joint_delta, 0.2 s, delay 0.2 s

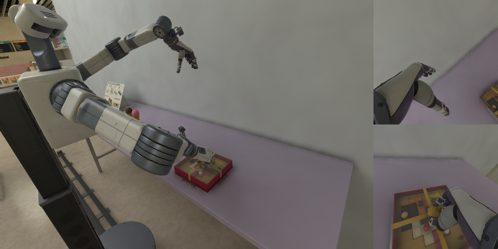R joints 49 72 -90 114 9 -44 123, 493 -318 65, 22 36 -91, 85 -52 0, 17, tips 15 24 124, 15 67 126, 6 45 63, -10 43 56, -22 42 51. L joints 113 -4 -87 64 -104 87 -112, 608 -122 484, 0 0 -100, -100 0 0, 96, tips 15 12 123, 21 -106 124, 4 -106 125, -13 -107 122, -28 -104 102. Torso joints 801. Base. Camera 16 -871 622, 53 73 -43, 77 -63 -11

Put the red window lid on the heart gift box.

R495495500493494503504503t500497500i500503500m500500500r500500500l501500500 L500499500499500500499500t500500500 B500500500
